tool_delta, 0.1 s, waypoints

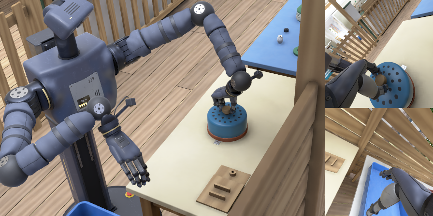R -197 1035 1048, 0 100 0, 66 0 -75, 96, tips 15 -12 123, 21 106 124, 4 106 125, -13 107 122, -28 104 102. L 129 1185 1500, -1 100 -1, 56 0 -83, 30, tips 24 -24 124, 23 -70 125, 6 -68 125, -10 -42 56, -22 -42 51. Base. Camera 1290, -6 61 79, 99 11 0

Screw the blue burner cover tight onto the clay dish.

R500500500 L501500494500501501509t496508500i500492500m500492500r500501501l500500500 B500500500
